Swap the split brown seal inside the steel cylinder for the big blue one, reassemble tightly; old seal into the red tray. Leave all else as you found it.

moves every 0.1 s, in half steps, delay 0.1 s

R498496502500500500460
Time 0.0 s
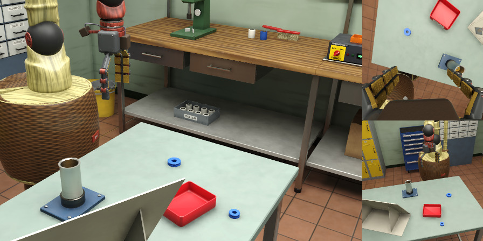C525 R456608533499600501481501402132e397486602

R493500491500502500460
R483506477498506498460
R471516452498512498500
R460524431498516500500
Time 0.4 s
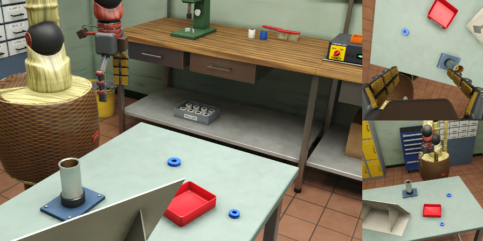C525 R454609529500600500478501402131e398486600

R453530419500518500460
R451532415498518500460
R449532415498518500460
R449532417498520502467
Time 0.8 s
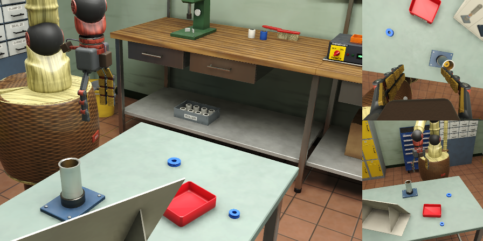C525 R445616512501600501466501406101e400489590

R449532418498520502500
R451534419498520502500
R457538429498518500500
R466542444498518500500
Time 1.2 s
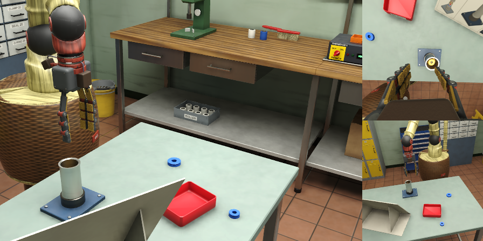C525 R436623495500600501453501412072e401495577

R478538465498516502500
R489528483498514502500
R496516498
R498506504498504500500
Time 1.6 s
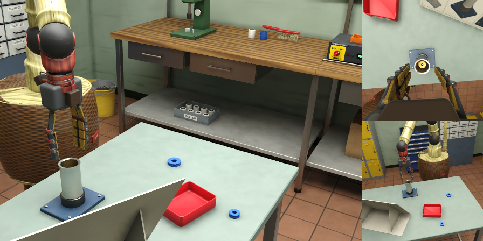C525 R432631488500600501444501417072e401500568

R498498504
hold
hold
hold
hold
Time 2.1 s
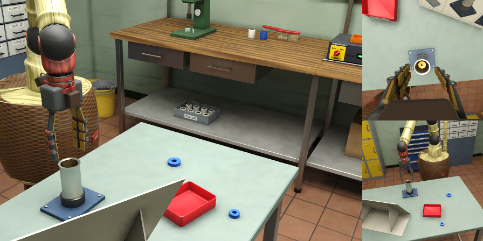C525 R432632488500600500443500418072e401500568

R498494504
hold
R498494504
hold
hold
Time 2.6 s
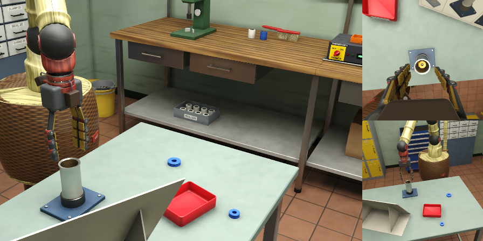C525 R432631488500600500443500418072e401500568

R500520504
R500546504
R500570506
R500574502498500500472
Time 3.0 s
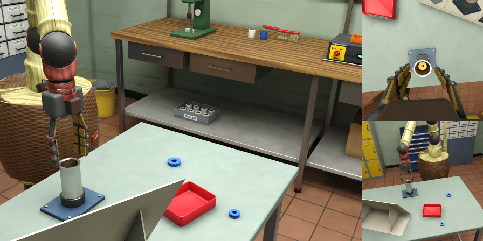C525 R432640489500600501443500418072e403503564

R500560502
R498538502
R498514502
hold
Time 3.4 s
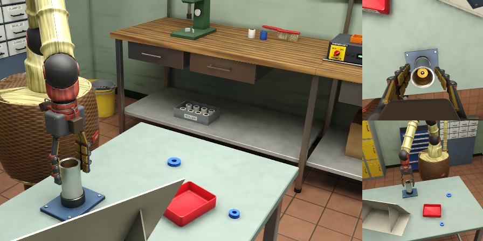C525 R432650489500600500443500418071e404507560

hold
hold
hold
hold
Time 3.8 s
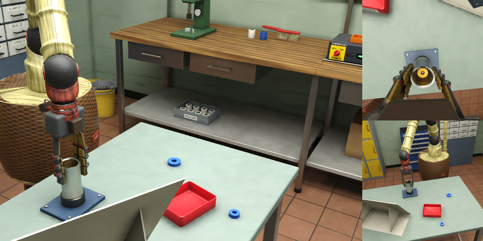C525 R432649489500600500443500418054e404507560

R498474504
R498450504
R500422502
R500412506
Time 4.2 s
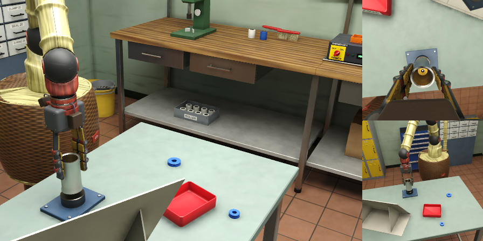C525 R432644489500600500443500418054e404505562

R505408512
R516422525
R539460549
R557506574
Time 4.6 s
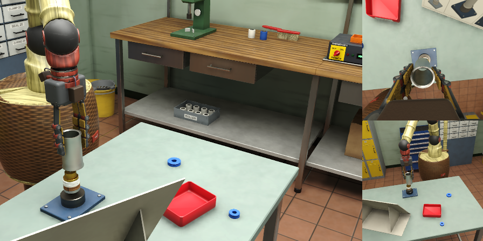C525 R434628492500600499443499418054e401498571

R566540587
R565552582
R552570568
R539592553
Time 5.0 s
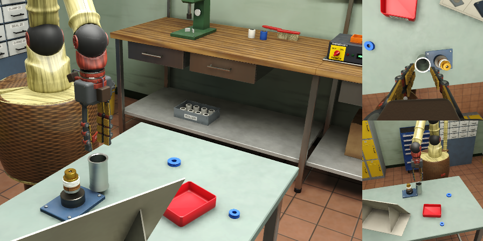C525 R448636508499600499443498418044e406498577

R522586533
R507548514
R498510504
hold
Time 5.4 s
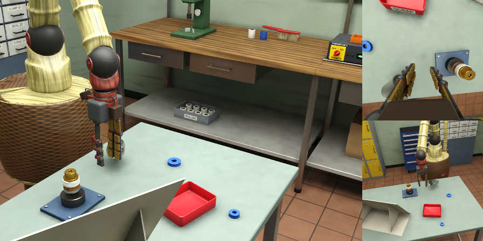C525 R452650513499600500443499418044e413503573

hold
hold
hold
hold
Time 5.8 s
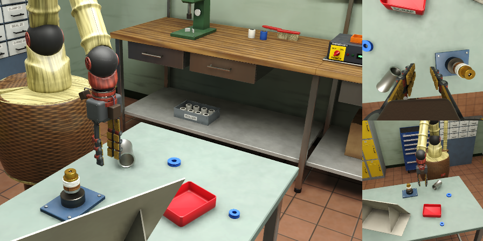C525 R452650514500600500443499418044e413503573

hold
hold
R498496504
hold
